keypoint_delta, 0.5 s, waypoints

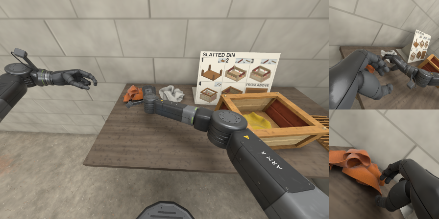R -115 433 556, -11 83 55, -17 -56 81, 36, tips 15 21 124, 23 72 125, 6 72 126, -10 40 66, -21 39 59. L -337 268 430, 86 41 -31, -34 0 -94, 27, tips 15 -26 125, 24 -68 125, 6 -68 125, -10 -40 66, -21 -39 60. Base. Head 3 35. Camera 468, 0 71 71, 100 1 0

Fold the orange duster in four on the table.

R495504524500502496498497503t500500500i500500500r500500500l501500500 L500500500t500500500i500500501m500500500r500499500l500500500 B500500500 E501500
